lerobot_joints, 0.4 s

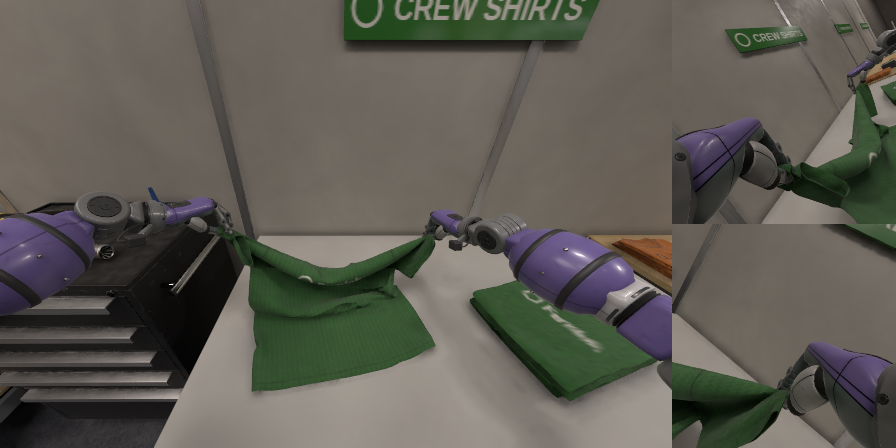R joints 79 48 -60 74 57 -27 16, 699 -275 1004, 42 13 -90, 88 19 44, 0, tips 15 46 122, 22 51 126, 4 43 124, -13 47 122. L joints 79 59 -53 77 116 -41 -45, 625 279 1072, 34 -35 -87, -68 55 -48, 0, tips 13 -43 124, 23 -50 126, 8 -53 127, -13 -47 121. Torso joints 479. Base. Head 0 32. Camera 152 0 1391, 85 0 -53, 0 -100 0
{"right_j1.pos": 78.9, "right_j2.pos": 48.4, "right_j3.pos": -60.1, "right_j4.pos": 74.1, "right_j5.pos": 56.9, "right_j6.pos": -27.3, "right_j7.pos": 15.7, "right_grip.pos": 0, "right_thumb_x.pos": 14.6, "right_thumb_y.pos": 46.2, "right_thumb_z.pos": 122.3, "right_index_x.pos": 21.8, "right_index_y.pos": 50.7, "right_index_z.pos": 125.8, "right_middle_x.pos": 4.2, "right_middle_y.pos": 43.1, "right_middle_z.pos": 123.9, "right_ring_x.pos": -12.7, "right_ring_y.pos": 47.3, "right_ring_z.pos": 121.8, "left_j1.pos": 79.1, "left_j2.pos": 59.3, "left_j3.pos": -53.2, "left_j4.pos": 77.3, "left_j5.pos": 115.9, "left_j6.pos": -41.4, "left_j7.pos": -44.5, "left_grip.pos": 0, "left_thumb_x.pos": 13.1, "left_thumb_y.pos": -42.8, "left_thumb_z.pos": 124.4, "left_index_x.pos": 22.6, "left_index_y.pos": -49.7, "left_index_z.pos": 125.5, "left_middle_x.pos": 7.6, "left_middle_y.pos": -53.1, "left_middle_z.pos": 127.2, "left_ring_x.pos": -12.9, "left_ring_y.pos": -46.9, "left_ring_z.pos": 121.4, "t1.pos": 478.6, "forward.pos": 0.0, "left.pos": 0.0, "turn_left.pos": 0.0, "pan.pos": 0.0, "tilt.pos": 32.0}

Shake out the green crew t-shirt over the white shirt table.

{"right_j1.pos": 73.1, "right_j2.pos": 41.1, "right_j3.pos": -57.9, "right_j4.pos": 67.5, "right_j5.pos": 42.9, "right_j6.pos": -24.4, "right_j7.pos": 22.8, "right_grip.pos": 0, "right_thumb_x.pos": 19.4, "right_thumb_y.pos": 73.5, "right_thumb_z.pos": 107.1, "right_index_x.pos": 18.5, "right_index_y.pos": 27.2, "right_index_z.pos": 114.6, "right_middle_x.pos": 5.2, "right_middle_y.pos": 36.5, "right_middle_z.pos": 119.8, "right_ring_x.pos": -12.7, "right_ring_y.pos": 47.8, "right_ring_z.pos": 121.7, "left_j1.pos": 77.8, "left_j2.pos": 51.1, "left_j3.pos": -51.8, "left_j4.pos": 63.7, "left_j5.pos": 116.3, "left_j6.pos": -42.4, "left_j7.pos": -51.5, "left_grip.pos": 0, "left_thumb_x.pos": 19.3, "left_thumb_y.pos": -76.6, "left_thumb_z.pos": 105.8, "left_index_x.pos": 18.0, "left_index_y.pos": -28.4, "left_index_z.pos": 115.0, "left_middle_x.pos": 4.5, "left_middle_y.pos": -39.8, "left_middle_z.pos": 119.3, "left_ring_x.pos": -12.9, "left_ring_y.pos": -46.8, "left_ring_z.pos": 121.4, "t1.pos": 478.9, "forward.pos": -0.1, "left.pos": 0.1, "turn_left.pos": 0.0, "pan.pos": -0.1, "tilt.pos": 32.1}
